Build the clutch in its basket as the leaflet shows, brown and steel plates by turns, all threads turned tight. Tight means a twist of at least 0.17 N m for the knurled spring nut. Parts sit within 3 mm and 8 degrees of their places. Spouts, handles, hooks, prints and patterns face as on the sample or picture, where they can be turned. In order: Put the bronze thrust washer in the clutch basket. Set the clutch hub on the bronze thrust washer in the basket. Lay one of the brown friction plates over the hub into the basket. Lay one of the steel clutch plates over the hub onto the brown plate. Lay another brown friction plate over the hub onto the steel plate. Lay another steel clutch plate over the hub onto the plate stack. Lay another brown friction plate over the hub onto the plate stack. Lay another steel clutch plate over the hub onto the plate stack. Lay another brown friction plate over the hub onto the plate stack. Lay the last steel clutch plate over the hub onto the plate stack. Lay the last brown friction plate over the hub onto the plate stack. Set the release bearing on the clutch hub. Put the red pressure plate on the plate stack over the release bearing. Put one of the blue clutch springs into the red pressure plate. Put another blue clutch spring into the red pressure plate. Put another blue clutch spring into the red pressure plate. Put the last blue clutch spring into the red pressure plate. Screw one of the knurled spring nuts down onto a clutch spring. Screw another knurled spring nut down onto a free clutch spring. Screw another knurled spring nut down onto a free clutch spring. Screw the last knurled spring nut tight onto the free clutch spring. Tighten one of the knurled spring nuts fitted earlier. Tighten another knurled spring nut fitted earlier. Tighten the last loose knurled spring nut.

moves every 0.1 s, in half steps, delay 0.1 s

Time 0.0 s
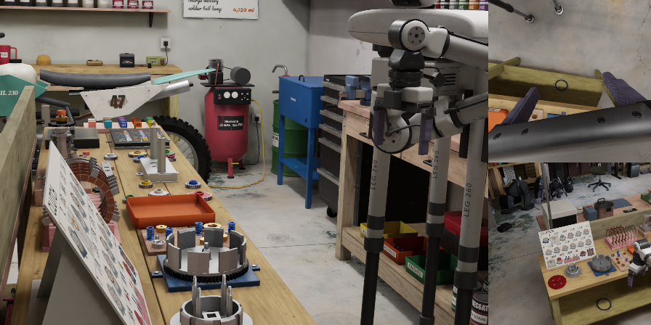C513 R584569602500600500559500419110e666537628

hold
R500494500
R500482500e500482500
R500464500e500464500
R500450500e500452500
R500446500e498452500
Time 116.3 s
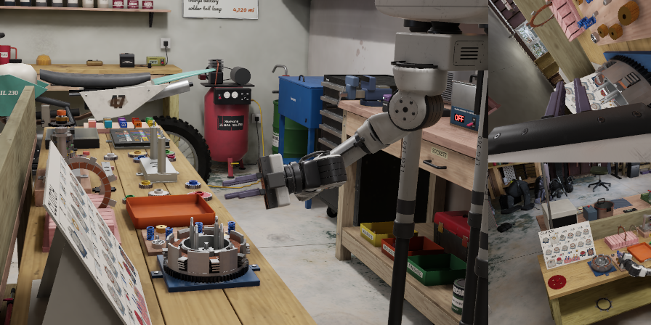C513 R491594605403518484522592467016e545611699

R429498572467512480500
R429498572468512482500e533508530
R429498572468512482500e528504525
R429496572468512482500e520502520
R431496571468512482500e515502513
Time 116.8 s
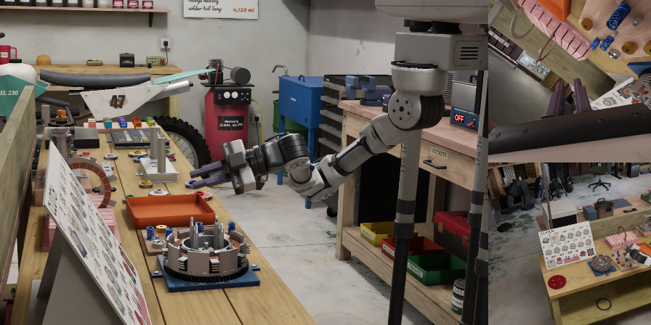C513 R472594623405530487531574440016e554614707

R431498571468512482500e510500510
R431498571468512482500e504496509
R429498570468512482500e498492509
R429496570468512482500e491488506
R430496569468512482500e487482507
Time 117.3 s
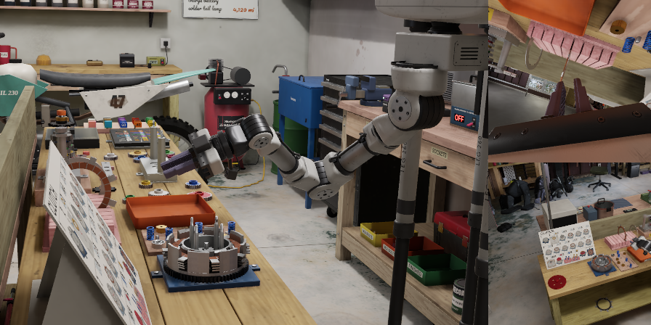C513 R454593641410541487533548419016e556613710

R432496569468512482500e485480507
R430496569468512482500e481476506
R430496569468512482500e476472505
R430498567468512482500e474470503
R433500563470512484500e471470500
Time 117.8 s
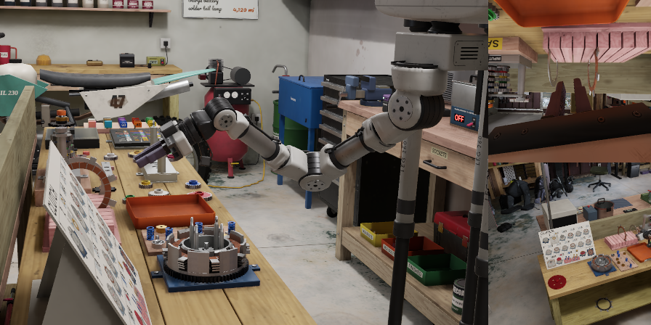C513 R436592658416552483529517406016e552607712

R435504552475510487500e471470496
R441512530484506491500
R447520511491504496500
R463522499
R476516495
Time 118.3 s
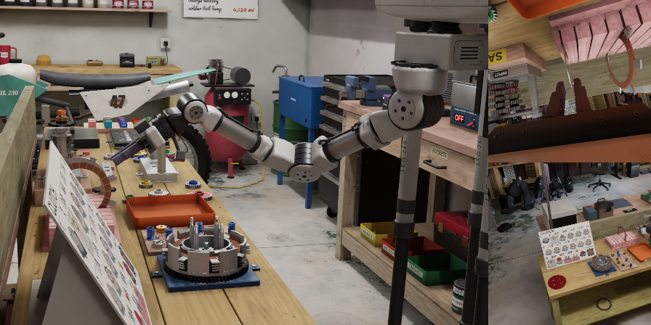C513 R421595667420556480524499403016e545601710

R489508498
hold
hold
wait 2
R498500498
R496504499
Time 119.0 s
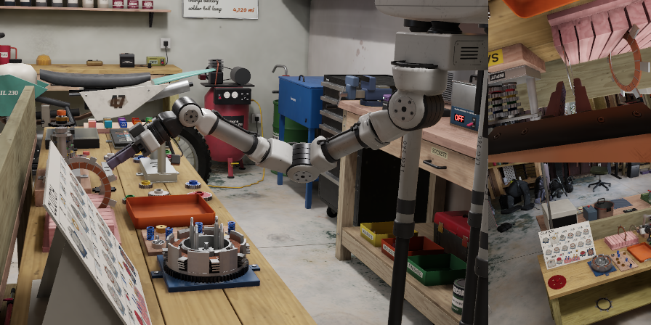C513 R419597666420556480524499403016e543601709

R489506498
R485510497500500498500
R483510495
R483510495
R487508497
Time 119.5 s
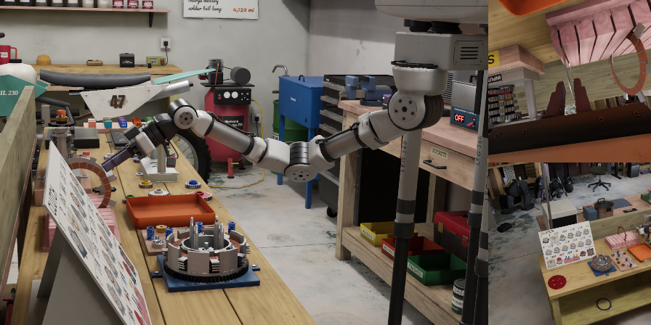C513 R416599665420557480524499403016e542600707

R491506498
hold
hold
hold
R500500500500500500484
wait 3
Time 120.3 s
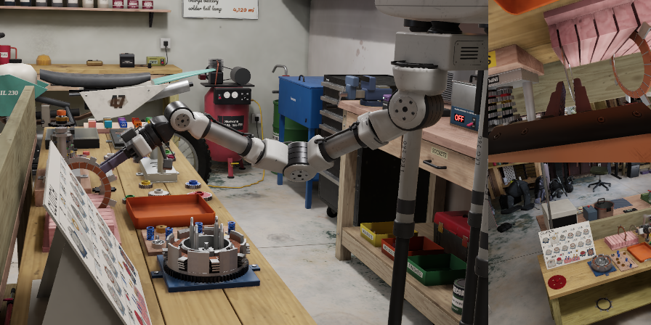C513 R415600665420557480524499403016e541599706

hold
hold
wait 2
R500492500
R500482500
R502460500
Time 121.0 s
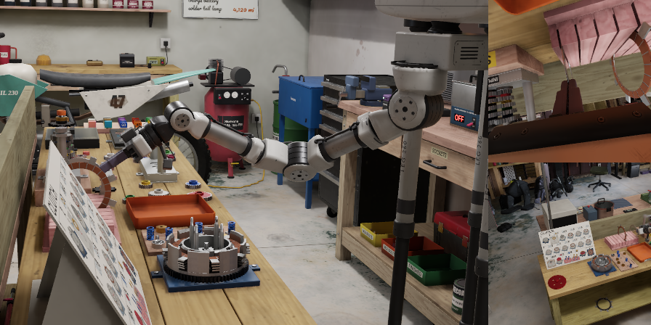C513 R415600665420557480524499403001e541599706

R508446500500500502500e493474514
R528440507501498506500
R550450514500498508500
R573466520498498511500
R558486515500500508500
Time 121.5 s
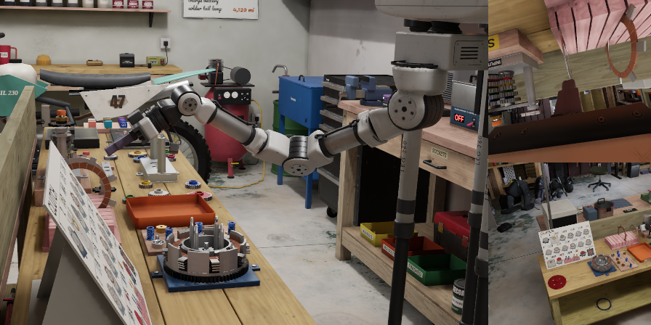C513 R420588666418554479525500403000e542597710

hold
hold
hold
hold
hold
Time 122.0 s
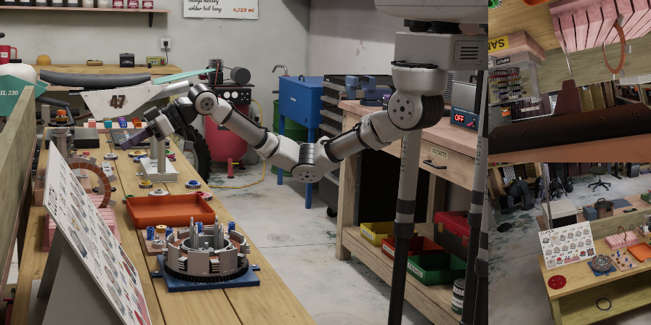C513 R427586668416551479525501403000e547601713

R496500499501500496516
R491500498502500489500
R485498497504500481500
R481498496507502472500
R476496493508502468500
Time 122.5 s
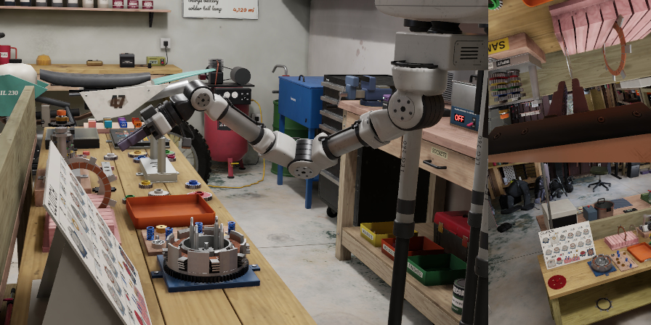C513 R425586668420557480525501403016e544597712

R474496493508502468500
R474500493506500470500
R474508493505500474500
R472520493503500483500
R472530493
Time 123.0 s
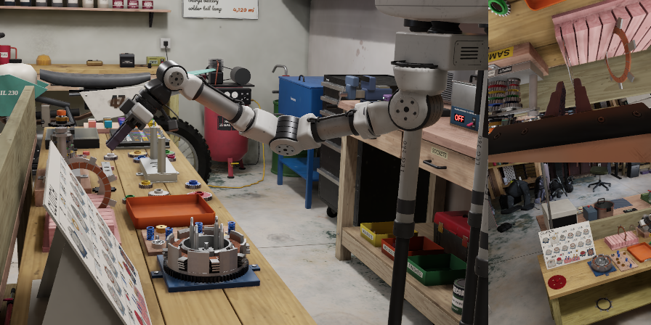C513 R419586666438577484524500403016e531581706

R476530495502500498500
R485520495
R491508498
hold
hold
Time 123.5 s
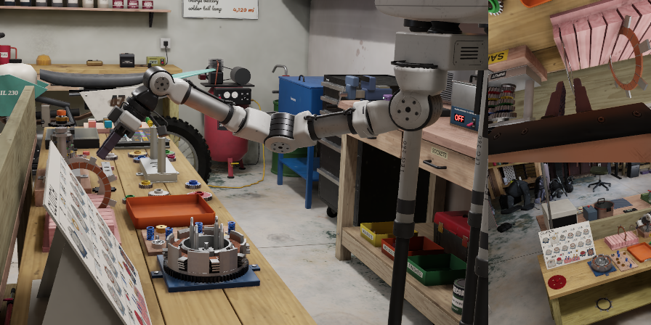C513 R414592665441579485524500403016e528579702

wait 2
R498504500
R496508501
R491512498500502500500
R489516496
R487518497498502502500
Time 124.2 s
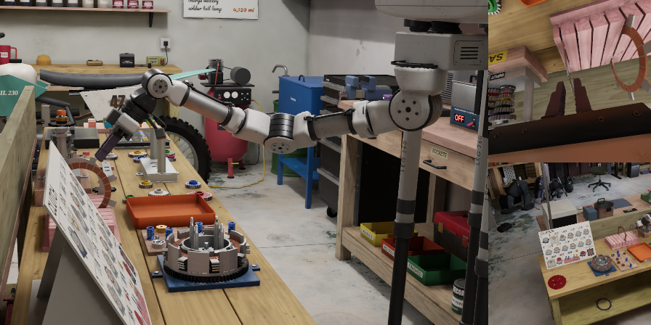C513 R413593665440579486523500403016e528579701

R487518498e502502500
R491514498
R494508499
hold
hold
